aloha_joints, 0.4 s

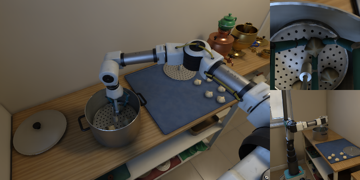R joints 98 6 -102 65 -88 84 26, 610 75 69, 8 -10 -99, -85 -53 -2, 40, tips 0 -26 199, 23 13 199, -23 13 199. Torso joints 324. Base. Camera 72 262 799, 61 -33 -72, -51 -86 -4
[1.706, 0.102, -1.783, 1.127, -1.537, 1.459, 0.462, 0.23, 0.000, -0.026, 0.199, 0.023, 0.013, 0.199, -0.023, 0.013, 0.199, 0.324, 0.000, 0.000, 0.000]

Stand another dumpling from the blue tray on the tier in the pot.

[1.700, 0.103, -1.785, 1.128, -1.541, 1.451, 0.464, 0.26, 0.000, -0.029, 0.199, 0.026, 0.014, 0.200, -0.024, 0.014, 0.200, 0.324, 0.000, 0.000, 0.000]
